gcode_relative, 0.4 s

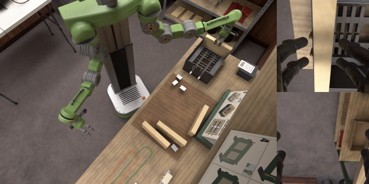R 374 -462 157, 0 0 -100, 89 46 0, 126, tips 18 -74 147, 18 74 147, -18 74 147, -18 -74 147. L 256 756 179, 0 0 -100, 40 -92 0, 46, tips 18 31 146, 18 -31 147, -18 -31 147, -18 31 147. Base. Camera 790 -216 1305, -36 16 -92, 46 89 -3

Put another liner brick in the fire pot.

T2 G91 G1 X38.7 Y-42.9 Z34.6 A0.3 B0.0 C-8.5 S46.2
